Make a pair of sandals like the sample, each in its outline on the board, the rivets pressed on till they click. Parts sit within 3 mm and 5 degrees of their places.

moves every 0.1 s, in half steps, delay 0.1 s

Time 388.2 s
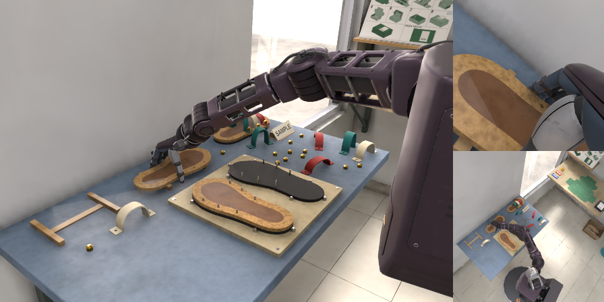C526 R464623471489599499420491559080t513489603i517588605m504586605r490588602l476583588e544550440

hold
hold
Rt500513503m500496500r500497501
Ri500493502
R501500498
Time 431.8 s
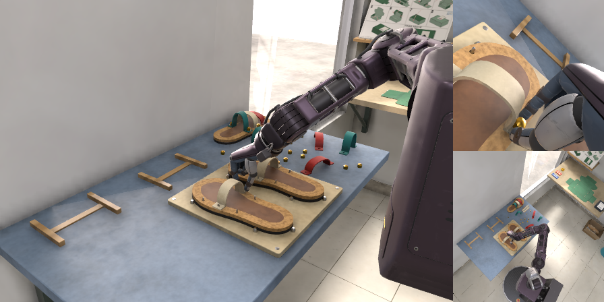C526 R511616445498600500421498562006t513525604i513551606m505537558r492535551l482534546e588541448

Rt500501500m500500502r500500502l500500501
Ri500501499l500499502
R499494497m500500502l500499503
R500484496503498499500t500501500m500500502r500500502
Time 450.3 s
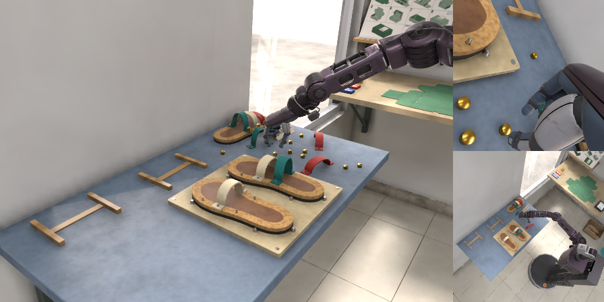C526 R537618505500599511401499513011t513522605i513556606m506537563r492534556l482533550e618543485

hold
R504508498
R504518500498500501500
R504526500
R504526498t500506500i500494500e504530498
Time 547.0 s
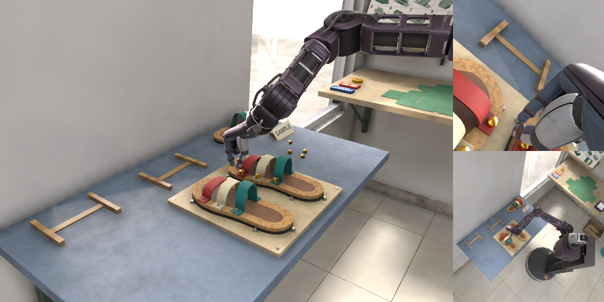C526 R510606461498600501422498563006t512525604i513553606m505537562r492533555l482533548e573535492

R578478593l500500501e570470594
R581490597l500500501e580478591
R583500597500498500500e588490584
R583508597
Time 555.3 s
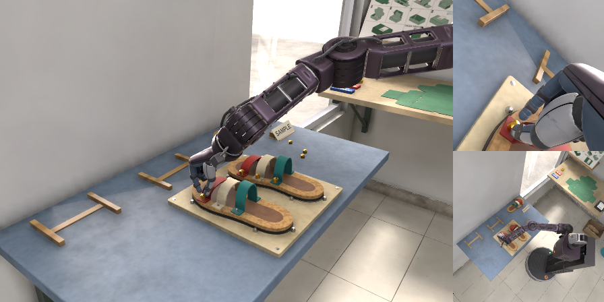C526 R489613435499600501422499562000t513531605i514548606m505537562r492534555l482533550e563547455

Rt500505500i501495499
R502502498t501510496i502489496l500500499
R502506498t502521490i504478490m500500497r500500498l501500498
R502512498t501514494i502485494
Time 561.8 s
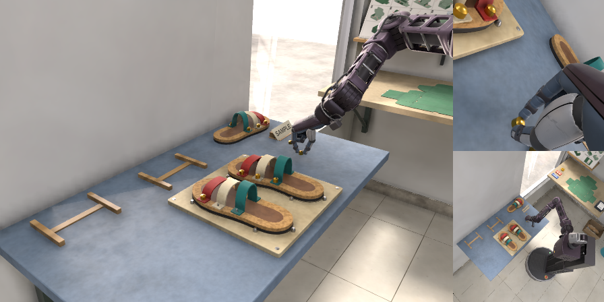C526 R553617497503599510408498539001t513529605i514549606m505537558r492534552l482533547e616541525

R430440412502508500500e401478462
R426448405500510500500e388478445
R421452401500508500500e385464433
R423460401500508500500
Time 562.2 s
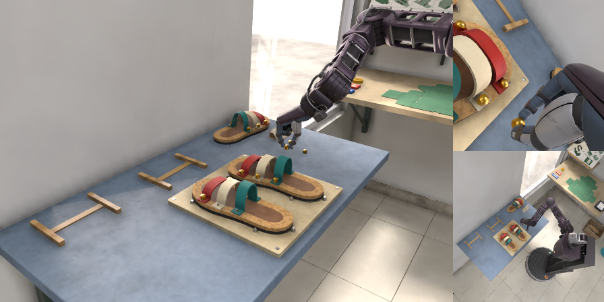C526 R538606479503599510410498544001t512529605i514549606m505537558r492535552l482533547e594536515

R421464399500508500500
R421470397500510500500
R419476399500510500500
R419484397500508502500e418410353
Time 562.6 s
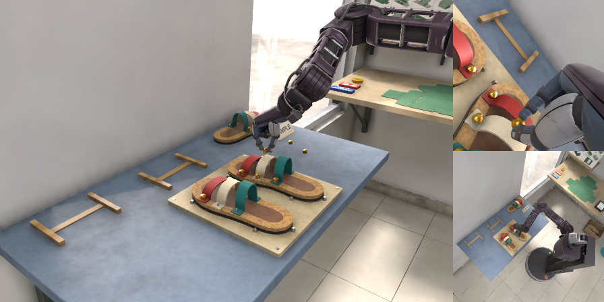C526 R521600458505599510414499551001t512529605i514549606m505537558r492535552l482533547e575533495

R419490397500508502500e430428348
R417496401502510502500e451494367
R423522399500508500500e462552376
R434542414500506502500
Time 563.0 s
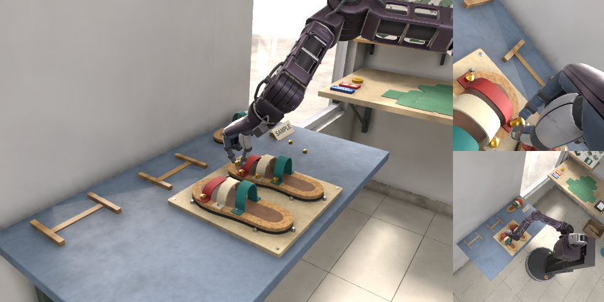C526 R506599440505599510417499555001t512529605i514549606m505537558r492535552l482533547e565525472

R453556433
R473560458e496580440
R489552481500500500500e506570476
R498538496e505548490
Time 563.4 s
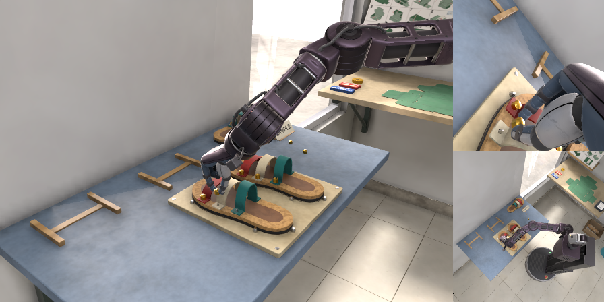C526 R497611427505599510418498557001t512529605i514549606m505537558r492535552l482533547e562543452

Re504522500
hold
hold
hold
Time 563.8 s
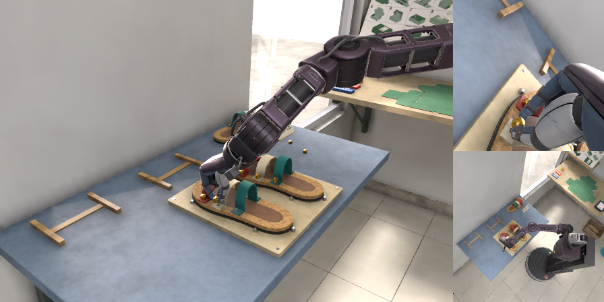C526 R496613428505599510418498557001t512529605i514549606m505537558r492535552l482533547e562546451

hold
R504500500
hold
hold
R502498500
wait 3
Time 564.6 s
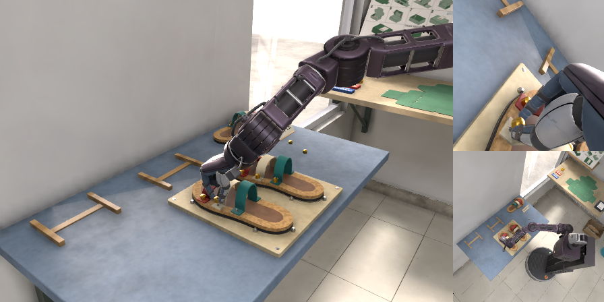C526 R497613428505599510418498557001t512529605i514549606m505537558r492535552l482533547e562545452

R504500500498500502500
R508502501
R506504504
R504506502
R502508498
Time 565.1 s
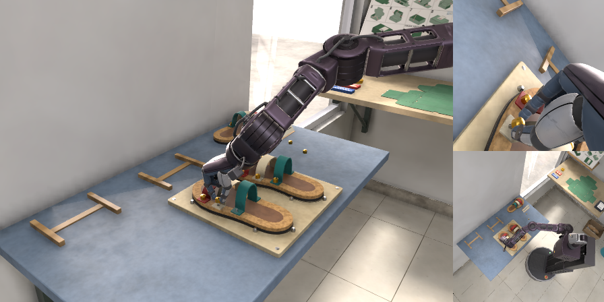C526 R498614428504599509418498557001t512529605i514549606m505537558r492535552l482533547e562546454

R502508498
R502506498
R502506500
R502504498
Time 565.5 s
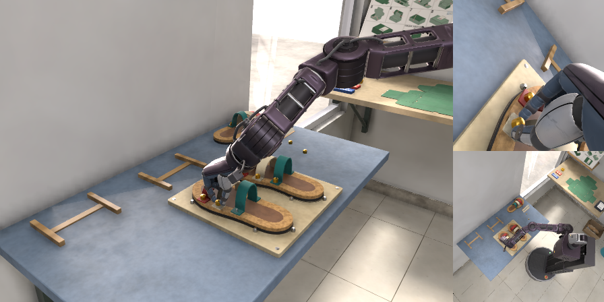C526 R498616428504599509418498557001t512529605i514549606m505537558r492535552l482533547e563547453

hold
hold
Rt500503499i500497499
Rt501500500i500499500
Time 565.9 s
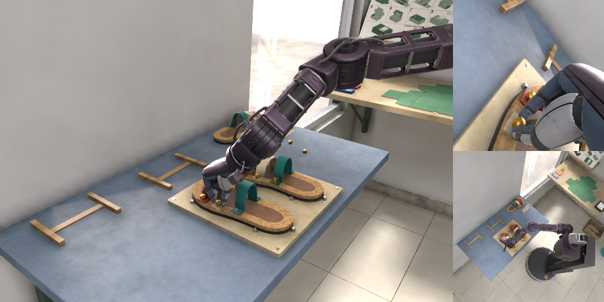C526 R498616428504599509418498557002t512528605i513550606m505537558r492535552l482533547e563547453

Rt500498500i500502500
Rt500496500i500504500
hold
Rm500500501
Rm500500502r500500502l500500501
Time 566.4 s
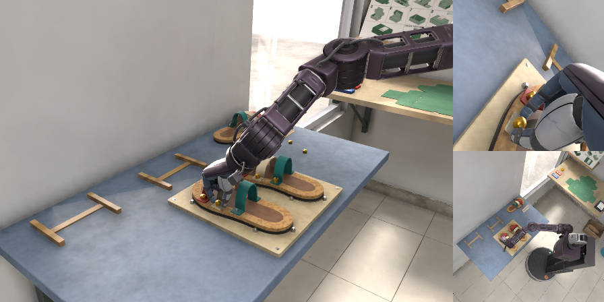C526 R498616428504599509418498557008t512525605i513553606m505537558r492535552l482533547e563547453

Rt501500500r500499503
R502494500494500504500t501501500m500500502l500500501
R502484502487500511500m500500502l500500501
R502480504485500511500t500507500i500493500m500500502r500500501l500500502
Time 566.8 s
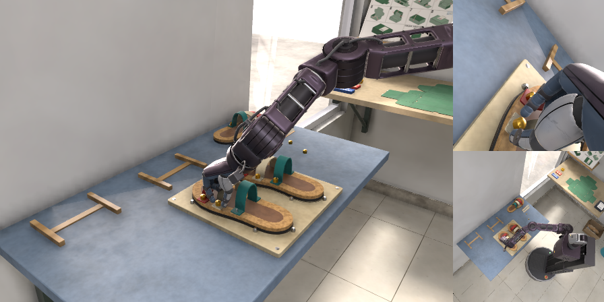C526 R498615428501600505418498557007t512525605i513554606m505537561r492534554l482533548e563546456

R502486502m500500502
Rt500506499i500492499
R502500496500500500500t500506500i501493499
R502502498t500505500
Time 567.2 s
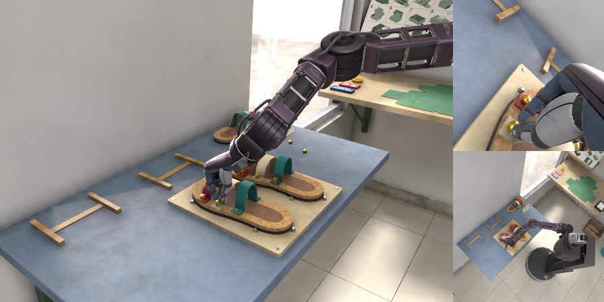C526 R497614428498600501418498558000t512532605i514545606m505537563r492534555l482533550e563545459

R502506498t500505500
R502512500t501510496i502489496m500500499
R502520498t502515494i503484493m500500497r500500498l501500498
R502526500t501507497i501491497
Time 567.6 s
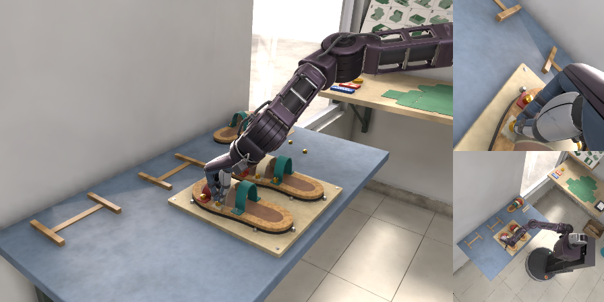C526 R497614428498600501418498558000t512535605i514543605m505537561r492534555l482533549e563546459

R502534500t502511496i502489496m500500498
R502536500t502509497i502491496m500500499
hold
hold
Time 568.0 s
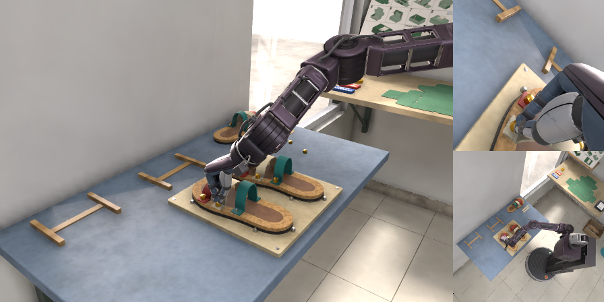C526 R498615428497600501418497558000t512534605i515542605m505537559r492534553l482533548e563547458

Rt502510497i501490496
hold
R502532500
R502514500
R504494502t501508498i501493498e499486508
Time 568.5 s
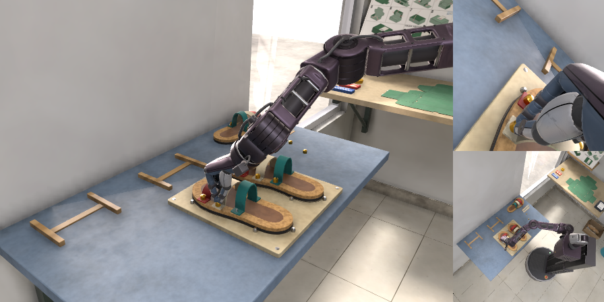C526 R498615428497600501418497558000t512535605i514543605m505537559r492534553l482533548e563546459

R504476504t500502500i500497499e499472514
R511462511t500493500i499505500m500500501r500500501l500500501e500466524
R528450530t501488499i498518501m500500502e506460554
R546446553i498514500m500500502r500500502l500500502e513446579
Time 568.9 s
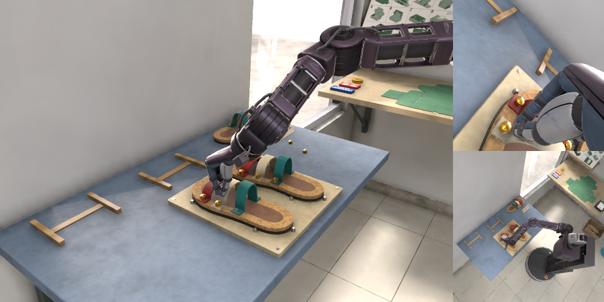C526 R500608431498600501418498558000t512529605i513547607m505537560r492534554l482533549e563540465

R559454576m500500502
R568468588500502500500i500503499e532420588
R574480595e540428588
R579486597500504498500e550454593
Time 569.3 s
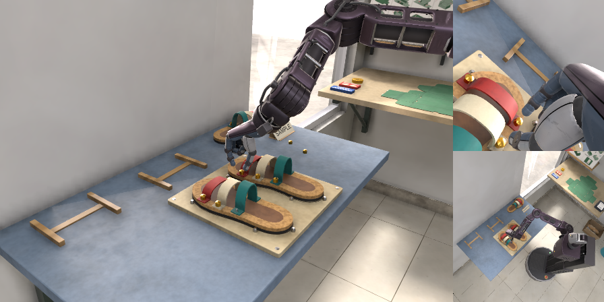C526 R513601449497600501419497558011t512522604i513556605m505537562r492534555l482533550e569526483

R579496597e559478596
R577500597
R576504595500502500500
R576508593
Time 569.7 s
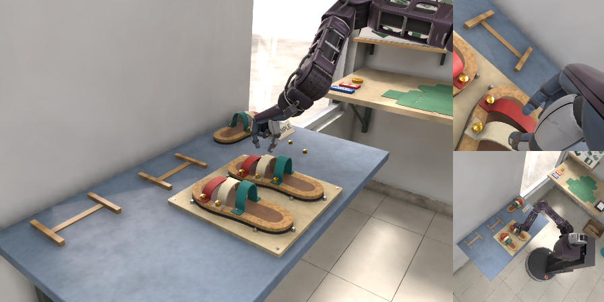C526 R529601469498600500420498559012t512522604i513556605m505537562r492534555l482533550e583523503

R576514593500502500500
R576518593
R574522593500502500500e615540577
R574526591e625556566
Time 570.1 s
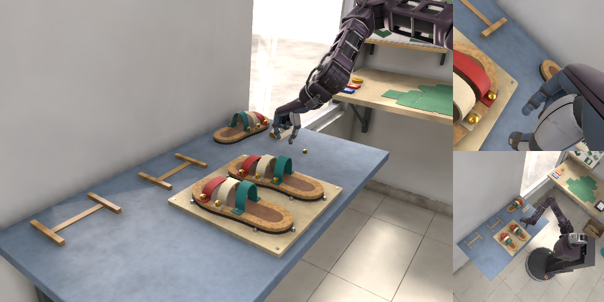C526 R542604486497600500420498560012t512522604i513556605m505537562r492534555l482533550e597526516

R572532589500502500500e626556554
R566536582
R553538567500502500500e589530518
R542540551e563524508
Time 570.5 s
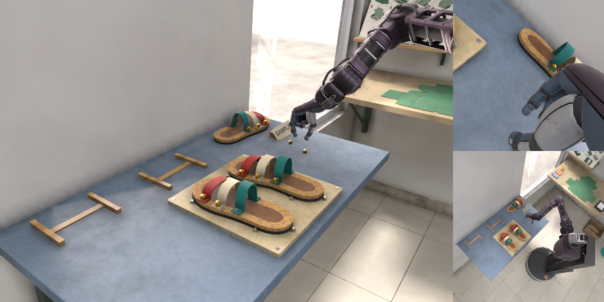C526 R557612506497600499421498561012t512522604i513556605m505537562r492534555l482533550e626538528

R524536530
R513530515
R504518504
hold
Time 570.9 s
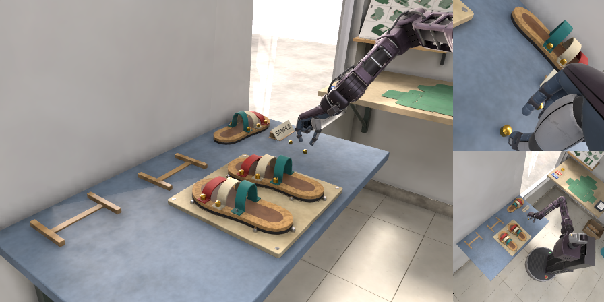C526 R561618510497600499421498561012t512522604i513556605m505537562r492534555l482533550e630540528

hold
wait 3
R498500496
hold
R498498498
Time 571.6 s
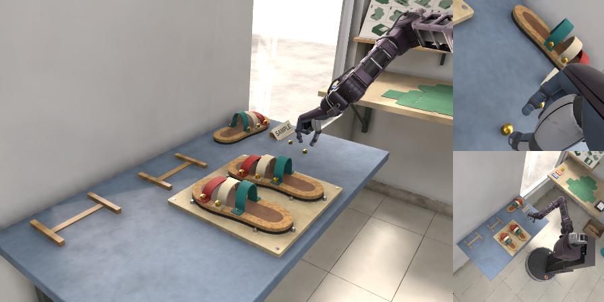C526 R561618510497600499421498561012t512522604i513556605m505537562r492534555l482533550e630540528

hold
hold
hold
R502510498
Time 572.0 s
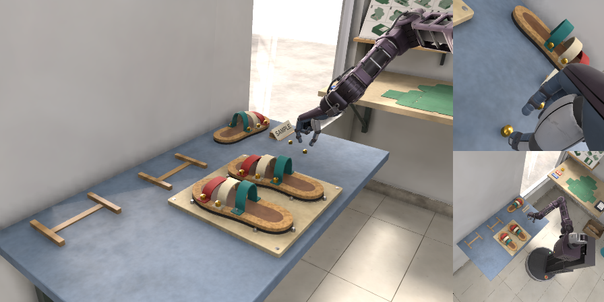C526 R561618510497600499421498561012t512522604i513556605m505537562r492534555l482533550e630540528

R502520498
R500526498
R500528496502500498500t500504500i500495500
R500522498
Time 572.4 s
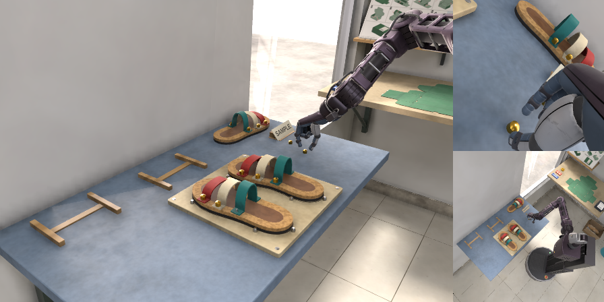C526 R561622510497600499421498561012t512522604i513556605m505537562r492534555l482533550e628541528

R502514498t500504500i500495500
R500506498t500503500i500495500
Rt500503500i500495500
Rt500503501i501494500
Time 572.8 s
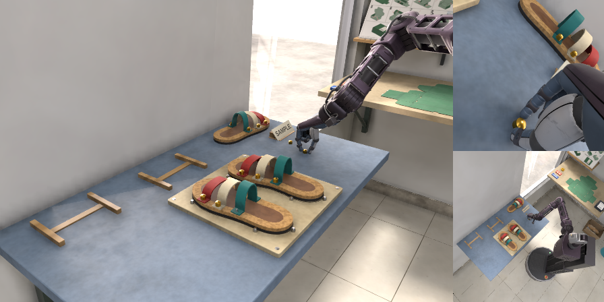C526 R561624510498600500421498561004t512527604i513551606m505537562r492534555l482533550e626542528

Rt500504500i501493499
Rt500501500i501495499
Rt501504498i501493497m500500499r500500499l500500499
R502504498m500500497r499500498l500500498
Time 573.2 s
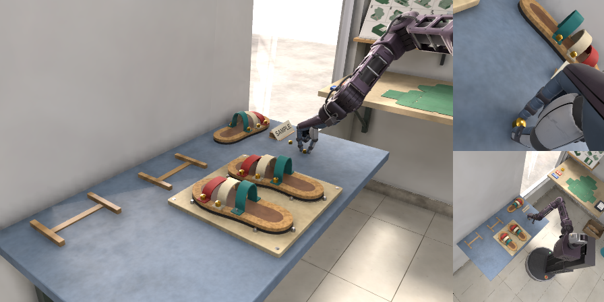C526 R561624510498600500421498561002t512527605i513549606m505537562r492534555l482533550e626542528

R502494498t501506499i501492498
R502478498t501506499m500500497r500500498l500500498
R495454488
R486432471
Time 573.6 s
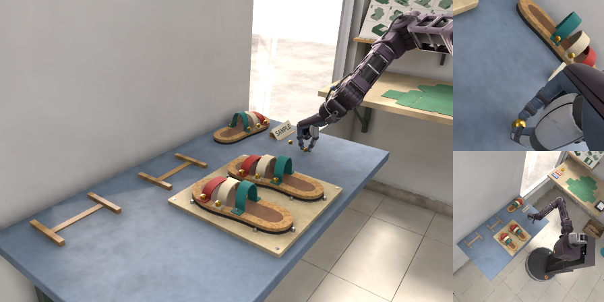C526 R560620510498600500421498561002t512527605i513548606m505537558r492534553l482533547e628541528

R470424448i501494498m500500499r500501498l500501499
R457428425500502500500e441482490
R446440407e408480478
R441454398500502500500e392478467
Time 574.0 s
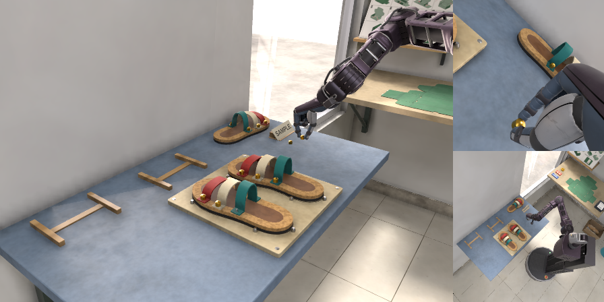C526 R553605496498600500422498562002t512527605i513548606m505537558r492535551l482534546e617537526

R441466394500502500500
R439474390500504500500
R439482390e365424405
R439488392500502500500e376408390
